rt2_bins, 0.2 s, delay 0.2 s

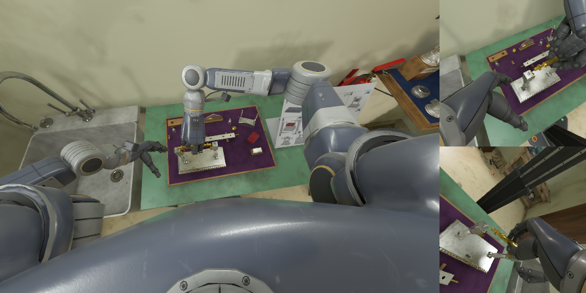R 324 52 243, 0 29 -96, -100 -1 0, 10, tips 15 40 124, 24 65 125, 7 65 125, -10 41 58, -22 41 53. L 288 188 207, -33 -40 -85, -94 14 30, 96, tips 15 12 123, 21 -106 124, 4 -106 125, -13 -107 122, -28 -104 102. Base. Head -9 67. Camera 91 -7 752, 38 -6 -92, -15 -99 0

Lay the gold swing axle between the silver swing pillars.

0 129 128 125 128 127 128 255 128 128 128 128 128 128 128 128 128 128 128 128 128 128 128 128 128 128 128 128 128 0 128 128 128 128 128 128 128 128 128 128 128 128 128 128 128 128 128 128 128 128
